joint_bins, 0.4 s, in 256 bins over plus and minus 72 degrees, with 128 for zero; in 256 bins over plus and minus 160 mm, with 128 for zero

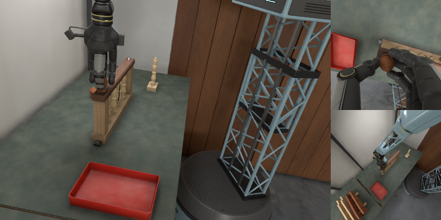R joints -30 60 -20 94 33 32 89, 739 189 237, 0 -1 -100, -16 -99 1, 30, tips 0 -25 175, 30 14 174, 0 29 178, -30 14 174. Torso joints 809. Camera 773 954 571, -28 -83 -49, -96 25 13

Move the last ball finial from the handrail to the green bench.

140 126 145 127 101 124 68 26 128 124 131 128 129 129 128 127 128 128 129 129 128
